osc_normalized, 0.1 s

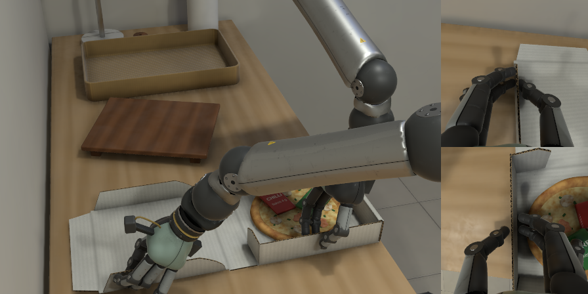R 453 100 47, 37 14 -92, 7 -99 -13, 15, tips 0 -18 145, 23 16 147, 0 15 147, -23 102 129. L 809 108 35, 63 -14 -76, -8 -99 11, 0, tips 0 12 145, 23 -6 146, 0 -4 146, -23 -83 143. Base. Camera 817 842 791, -19 -81 -56, -97 23 -1

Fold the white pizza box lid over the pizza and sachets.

[0.000, 0.000, 0.000, 0.000, 0.000, 0.000, 0.90, 0.000, 0.008, 0.000, 0.000, -0.009, 0.000, 0.000, -0.009, 0.000, 0.000, 0.000, 0.000, 0.000, 0.000, 0.000, 0.000, 0.000, 0.000, 1.00, 0.000, 0.000, 0.000, 0.000, 0.000, 0.000, 0.000, 0.000, 0.000, 0.000, 0.000, 0.000, 0.000, 0.000, 0.000]
